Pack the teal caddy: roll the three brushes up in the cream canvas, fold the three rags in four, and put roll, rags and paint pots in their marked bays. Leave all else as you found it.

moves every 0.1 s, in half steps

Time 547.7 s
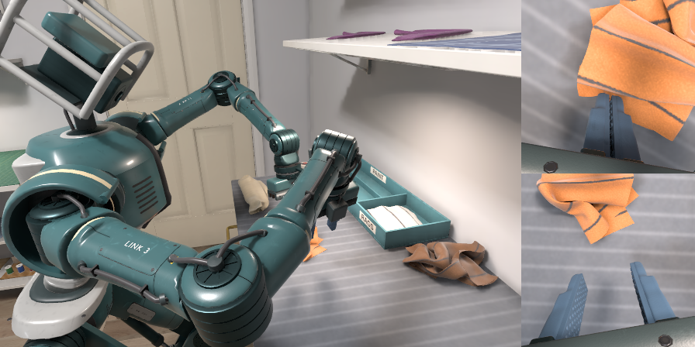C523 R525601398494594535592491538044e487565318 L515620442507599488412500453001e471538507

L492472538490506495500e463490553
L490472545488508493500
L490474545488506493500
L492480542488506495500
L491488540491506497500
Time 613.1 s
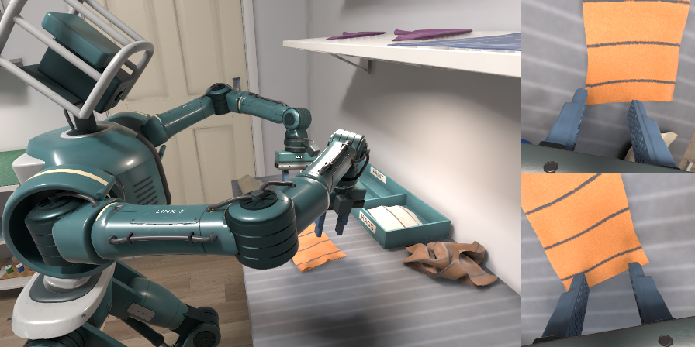C523 R531611411487598513598510518040e497560342 L518610459491598480402488483040e466549521

R482490501507532494503 L511490480496532493503
R483490499507532494500 L509492481496532493500
R481488499507532494503 L509492481495532491503
R481488499505532494500 L509490481495530491500
R482490501505534494504 L509492481495530491504
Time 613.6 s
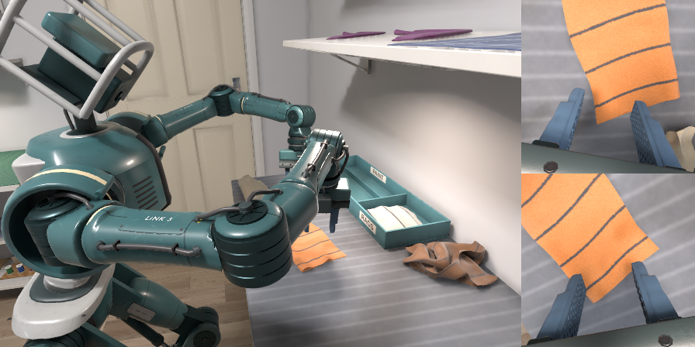C523 R526608410499598520599503488050e494559333 L520608453492597478401495513050e469550517

R482492501507534494500 L511492480495532491500
R481492499507532494500 L511492480496532493500
R479494508505534496500 L509494481497534497500e513500480
R478500519503534497500 L506500484498534499500
R477502521502534499500 L506502484498534501500
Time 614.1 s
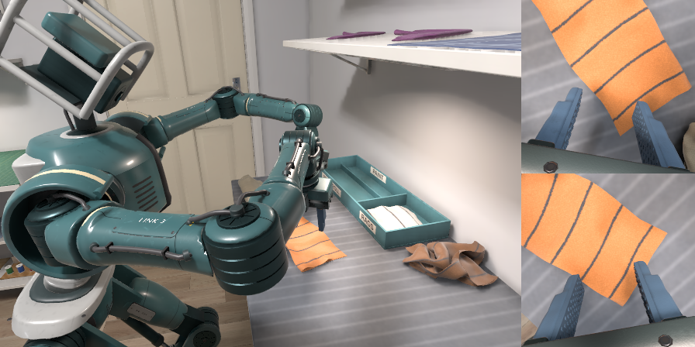C523 R521607413512597523590499456050e493558328 L523607448489597477410500544050e472551512

R475502522502536499504e504486513 L506504484499536502503
R475502522502536499500e505484517 L506502484499536502500
R475502522502536499505e506488519 L506502486498534501500
R477502521502536499500e507490523 L506504486498534501500
R477504521502534499500e507490525 L508502483498536501503
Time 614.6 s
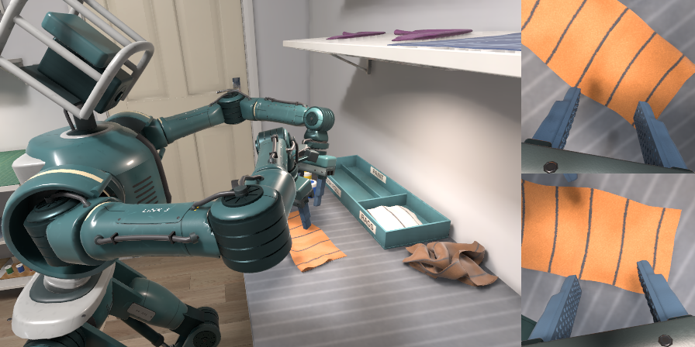C523 R514607419520596519570500429056e494554333 L524607444480596481430500572056e477553504

R477502521502536499500 L508500483498536501500
R475502522501536498500 L506502486499534502500
R475502522503536497500 L506504486499534502500
R477502519504532499503 L506504486498532501500
R486502510502520499500 L503502491500520500500
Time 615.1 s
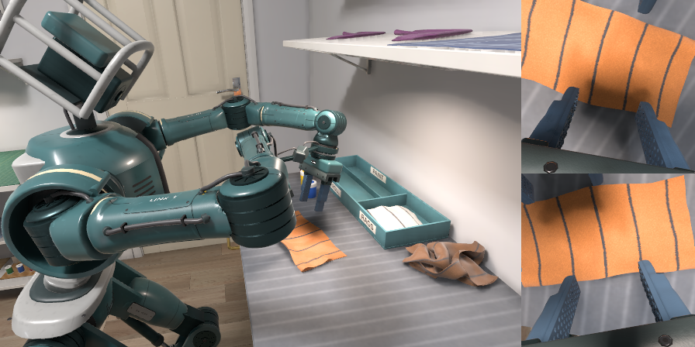C523 R509608424527595514546500411058e496552341 L526608440474596486454500589056e481556495

R495500504 L501500498
hold
hold
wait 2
R506516505 L503508497500500500503
R512530511 L507516496
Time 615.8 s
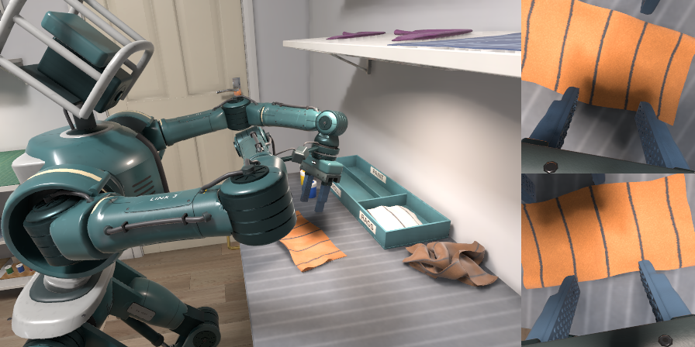C523 R508608425528595514543500410059e496553343 L526608440473596488457500590056e481556493

R515534514 L511520495
R515534514 L509520495
R514534513 L509518495
R514532511 L509518495
R509530508 L505512496
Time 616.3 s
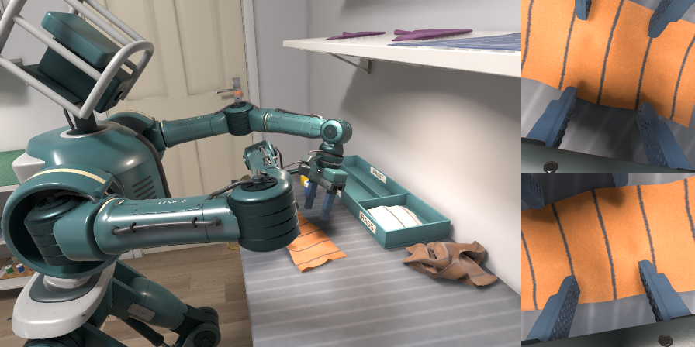C523 R512618429528595513543500410059e498558347 L529613438473596488457500590059e482559490

R503526503e501506504
R500524500 Le498492501
R500522500
R500518500
R500514500
